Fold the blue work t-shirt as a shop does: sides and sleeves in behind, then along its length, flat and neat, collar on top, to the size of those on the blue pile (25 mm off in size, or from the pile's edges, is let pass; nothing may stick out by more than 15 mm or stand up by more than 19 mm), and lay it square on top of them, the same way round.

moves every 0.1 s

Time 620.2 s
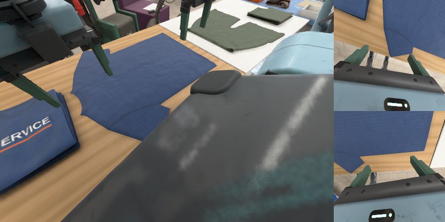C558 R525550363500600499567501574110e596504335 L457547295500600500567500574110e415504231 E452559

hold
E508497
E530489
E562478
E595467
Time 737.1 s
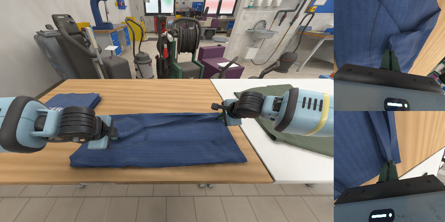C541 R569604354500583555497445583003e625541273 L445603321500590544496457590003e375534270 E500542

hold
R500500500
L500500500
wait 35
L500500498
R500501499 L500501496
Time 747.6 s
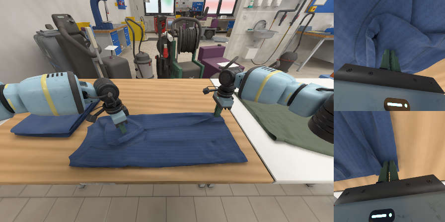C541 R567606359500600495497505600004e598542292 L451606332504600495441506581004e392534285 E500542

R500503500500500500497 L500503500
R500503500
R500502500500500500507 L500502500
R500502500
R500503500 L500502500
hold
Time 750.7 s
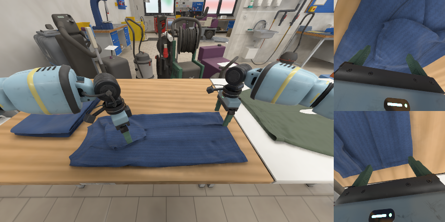C541 R567599349500600495502505600100e608538286 L457598324503600495449506586100e392530284 E500542

R497496501500508500500 L501495503501511500500
R496496502501509500500 L501496504501512500500
R495496502501509500500e498494500 L502496505500513500500
R493496503501509500500 L502496506500513500500
R493496503500510499500 L501496507501513500500
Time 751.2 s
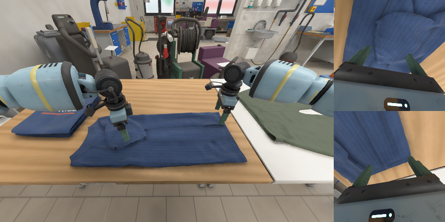C541 R564597351500600496519504598100e606537287 L458596327502600496470505595100e394530285 E500542

R491498503500510499500 L501498508501513500500
R490496504501510500500 L502496510501514500500
R490497505501511500500 L503497510501515500500
R489497505500511500500 L503497511501515500500
R488498504500511500500 L503498511501515500500
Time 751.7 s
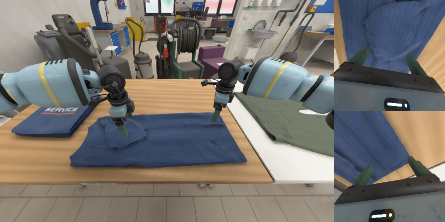C541 R559595353500600496538503592100e602536290 L459594332501600497496503600100e397531287 E500542

R487498505501512500500 L503498511501515500500
R487499505501512499500 L503498512501515500500
R486499505500511499500 L503499512501515500500
R486499505500511500500 L504500511501516500500e509499504
R487499504501512500500e490496504 L503499511501516500500e508498504
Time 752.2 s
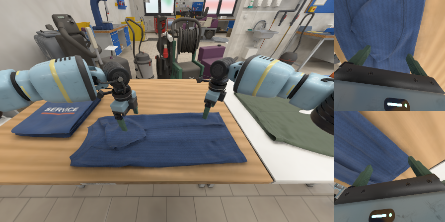C541 R552594355500600497557502582100e596536293 L461593338501600498525501597100e401531289 E500542

R488499504501512500500 L503499511501516500500
R488499504501512500500 L504499510501516500500
R488501503500512500500 L503501509501516500500
R488500503500512500500 L504500510501516500500
R487500503500512500500 L504501510500516500500
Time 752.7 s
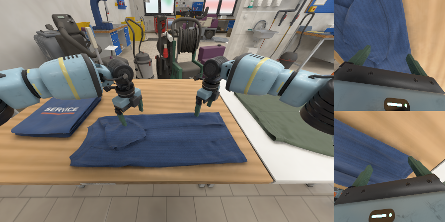C541 R545594357500600498575501567100e590535295 L463593344501600500553500585100e405532291 E500542

R487501503500512500500 L504501510500516500500
R486501503500512500500 L504501510500517500500
R486501502500511499500 L504501511500516500500
R486501502500511499500 L505501510500516500500
R486502503500512500500 L505502510500516500500
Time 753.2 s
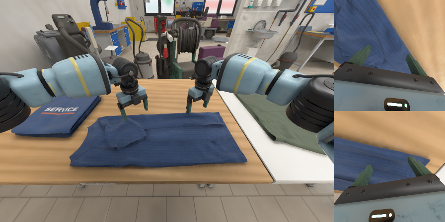C541 R538595358501600498587500549100e583536297 L465593349500600499577500564100e411534294 E500542

R487502503500512500500 L505502510500515500500
R487502502500511500500e488498502 L504502509501515500500
R488501502500510500500 L504502508501515500500
R489501502501510500500 L503503508500514500500
R491502502500510500500 L503502507500514500500
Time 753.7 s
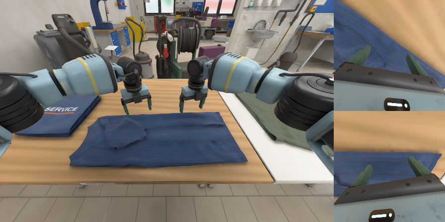C541 R531595360500600499596500529100e577535298 L467594354500600500592500540100e417535296 E500542

R492504501500510500500 L503503506500514500500
R493503501500510500500 L502503506500513500500
R494503501500509500500 L502503505500512500500
R495503501500509500500 L502503503500512500500
R497503501500508500500 L501504503500512500500
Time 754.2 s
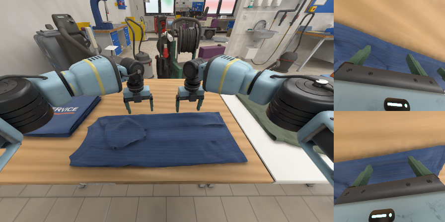C541 R527597360500600499599500511100e573537299 L468596357500600499599500516100e420537297 E500542

R499504501500506500500 L500504502500510500500
R499507501500505500500 L500505502501508500500
R500513501 L501512501
R500519501 L500520500500501500500
R500522500 L500524500e502509501
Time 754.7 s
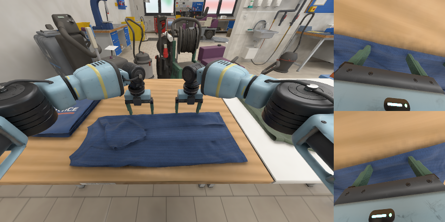C541 R527602361500600498600500504100e572540299 L469601358500600500600500504100e421540297 E500542

R500520500 L500524501
R500512500 L500515500
R500505500
L500505500
hold
hold
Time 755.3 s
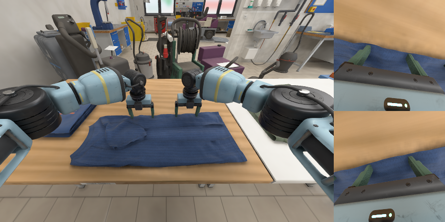C541 R527607361500600499600500504100e572543299 L469607358500600500600500504099e421543298 E500542

R500501500500500500491 L500495500499501500491
R500498500 L500486500
R500494500 L500480499
R500491499500500499491e500491499 L500478498500500500491
R500489499 L500480492
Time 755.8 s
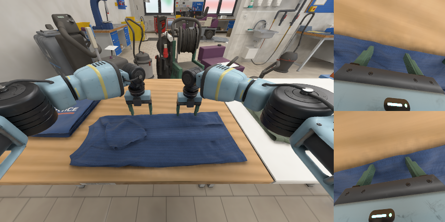C541 R527605361500600499600500504082e572541299 L469600357500600499600500503081e421539297 E500542

R500488500500500500491 L501482486500500500491
R500488500 L501483477
R500488500501500500491 L502484467500500500491
R499489498 L502486460
R498490497500500500491 L503489457500500500491e476488490
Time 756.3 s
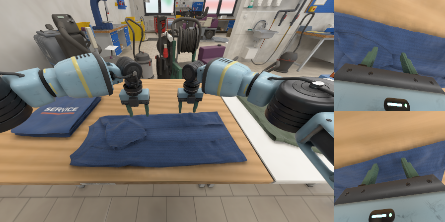C541 R527599360501600500600499504064e573537299 L469591343500600500600500503063e410533293 E500542

R497491497e500496500 L504493459e480489491
R496491496500500500491e502495499 L504497461500500500492
R495492493e503493499 L504500462
R493490492 L504499463
R492492491 L504499464
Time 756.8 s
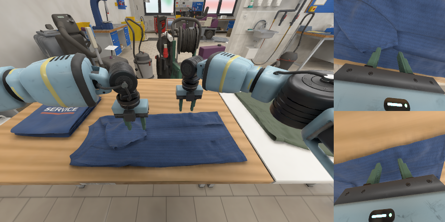C541 R524594357501600500600499504046e574534298 L471589321500600500600500504046e401529289 E500542

R491493491 L504500465
R491493491 L504500467
R491494490 L504500469
R492495490 L503500471e497494497
R492496491 L503500473
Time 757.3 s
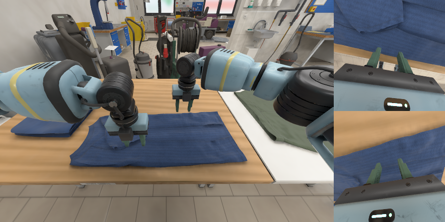C541 R519590352501600500600499504046e574531298 L473589303500600500600500504046e398528287 E500542

R492497492 L503500476
R493498493 L503500481
R496499496 L502500489
hold
R500500500 L500500500
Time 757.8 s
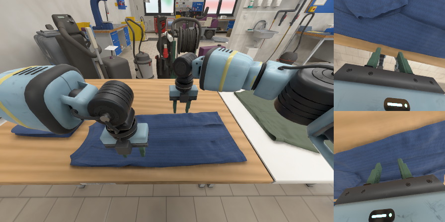C541 R517590349501600500600499504046e574531298 L474589295500600500600500504046e398527287 E500542

hold
hold
B500503500
B500507500
B501513500
B502518500
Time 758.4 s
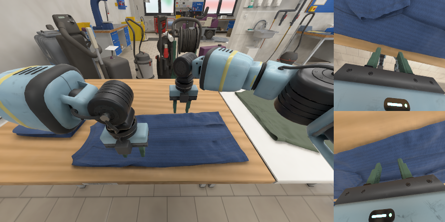C541 R517589349500600500600500504046e574531298 L474589295500600500600500504046e397527287 E500542

B502522500
B502526500
B502530500
B502532500
B503534500
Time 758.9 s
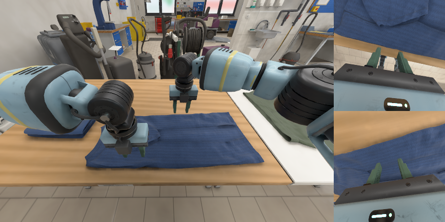C541 R517589349501600500600499504046e574531298 L474589295500600500600500504046e398527287 E500542

B503536500
B503537500
B503537500
B503536500
B503534500
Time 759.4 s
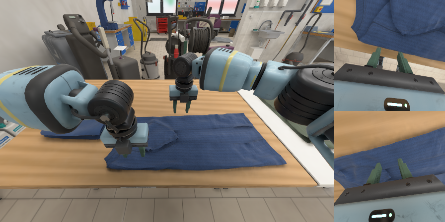C541 R517589349501600500600499504046e574531298 L474589295500600500600500504046e398527287 E500542

B503531500
B502528500
B502525500
B501521500
B501517500
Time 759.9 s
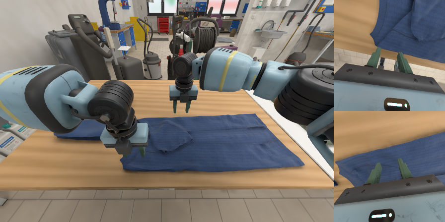C541 R517589349501600500600499504046e575531298 L474589295500600500600500504046e398527287 E500542

B501512500
B501506499
hold
hold
hold
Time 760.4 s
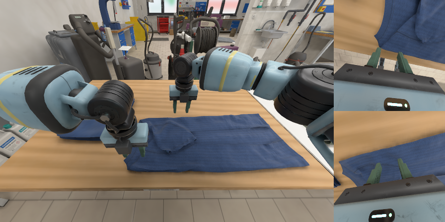C541 R517589349501600500600499504046e574531298 L474589295500600500600500504046e397527287 E500542

hold
hold
hold
hold
B503502500
B511508500
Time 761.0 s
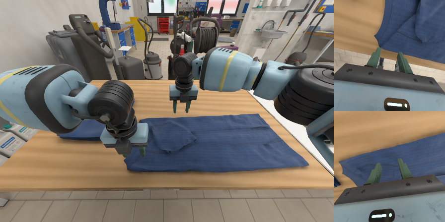C541 R517589349501600500600499504046e574531298 L474589295500600500600500504046e397527287 E500542

B521515500
B525517500
B520514500
hold
hold
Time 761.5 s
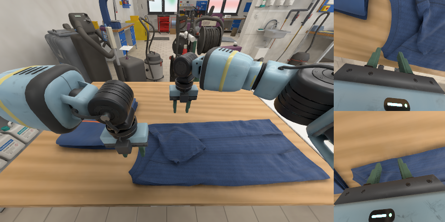C542 R517590349501600499600499503046e575530296 L474589295500600499600500503046e398527286 E500542

hold
hold
hold
hold
hold
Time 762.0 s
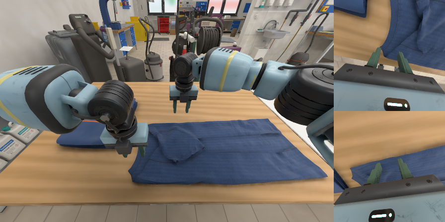C542 R517589349501600500600499504046e574531298 L474589295500600500600500504046e398527286 E500542

R494500496 L501501498
R487500493 L502503497
R482500491 L503505495
R481500490 L504505493
R478501490 L504505493
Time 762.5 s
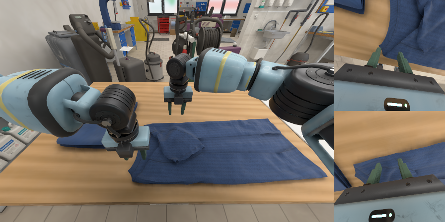C541 R510589346501600500600499504046e571531298 L475591293500600500600500504046e399528287 E500542

R476502490 L504506493
R475502490 L504506493
R475502491500500501500e482499501 L505506492
R474502493e479499500 L505507492
R474503495 L505507492
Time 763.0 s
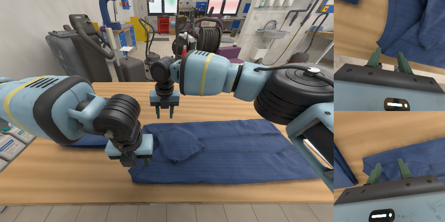C541 R496590341500600500600500504046e561531298 L478594289500600500600500503046e401529289 E500542

R475506496 L505506493
R477509497 L504506493
R479511498 L504506493
R480513498 L504505494
R483512499 L503504495
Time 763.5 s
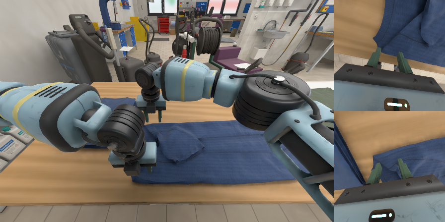C541 R484595339500600500600500504046e550535298 L480597285500600500600500504046e404530291 E500542

R487511500 L502504496
R493506500 L501502497
hold
hold
R500500500
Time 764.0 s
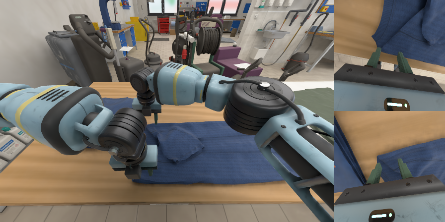C541 R480598339500600500600500504046e546537297 L481598284500600500600500504046e405531291 E500542

R499500500500500500504 L500501500500500500504
R499503499 L500504501
R500507499 L500507501500499499500
R500510499500500499500 L500509501
R499511498 L500510501501500499500
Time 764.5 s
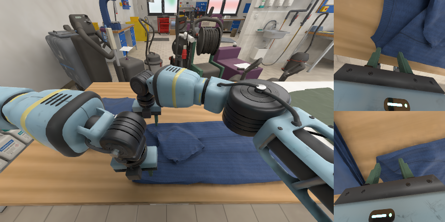C541 R480601338501600500600499504050e545538297 L481601285501600500600499504046e404533291 E500542

R498510498500499499500e496502499 L500511501
R499510498 L500511502500500499500
R500509499500500499500 L500509502
R500509499 L500508501500500499500
hold
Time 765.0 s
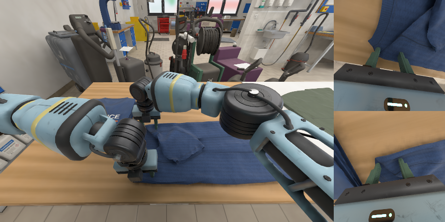C541 R480607337502600500600498504050e544541297 L481607285502600500600498504050e404537291 E500542

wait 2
R500500500
R500501500 L500501500
R500503500 L500503500
R500504500 L500504500
R500504500 L500504500
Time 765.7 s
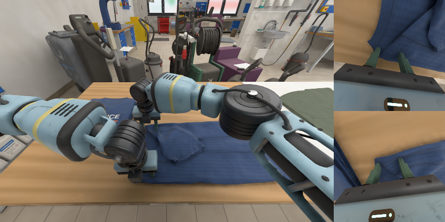C541 R480608337502600500600498504050e544542297 L481607285502600500600498504050e404537291 E500542

R500505500 L500504500
R500505500
L500504500
hold
hold
hold
L500503500
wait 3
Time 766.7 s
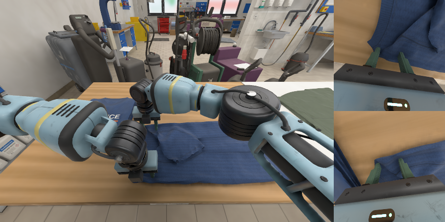C541 R480608338503600500600497504050e543542297 L481608286502600500600498504050e404538292 E500542

R501504500500500500497 L500504500500500500497
L501504500
R501504500500500501497 L502503500500499500497
R502505500 L503503500
R502504500499500501497 L502504500500500499497
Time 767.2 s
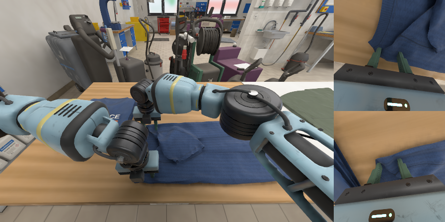C541 R481608338503600501600497504042e544542297 L482608285502600501600498505042e405538292 E500542

R503504500 L502504500
R502505500500500500497 L502503500500500500497
R503505500 L503503500
R503504500500500501497 L503504500499500499497
R503504500
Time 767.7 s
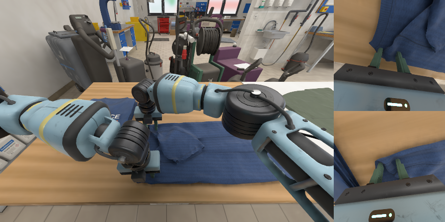C541 R482608338502600501600498504035e546542298 L482608285502600500600498504037e406538293 E500542

R502505500499500500497 L502503500500500500497
R503505500 L503503500
R503504500500500500497 L503504500500500500497
R503504500
R502505500499500500497 L502504500499500500497
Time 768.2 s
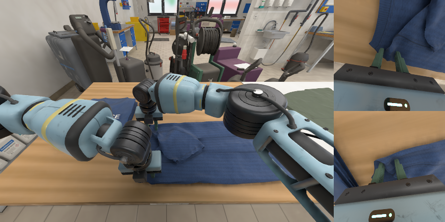C541 R483608338503600501600497504027e547541298 L483608285502600501600498504029e407538293 E500542

R503505500 L503504500
R503505500500499501497 L503503500500500499497
R503504500
R503504500500500500497 L502504500500500500497
R503505500 L502504500
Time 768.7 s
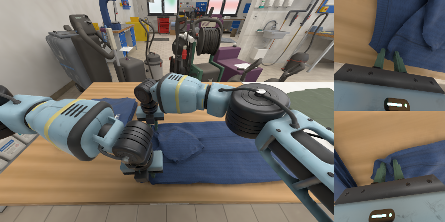C541 R483608338502600501600498504021e548541298 L485608286502600501600497504024e408538293 E500542

R503505500499500500497 L502504500499500500497
R503504500 L503504500
R503505500500500500497 L502503500500500500497
R504505500 L502503500
R503505500500500500497 L502504500500500500497
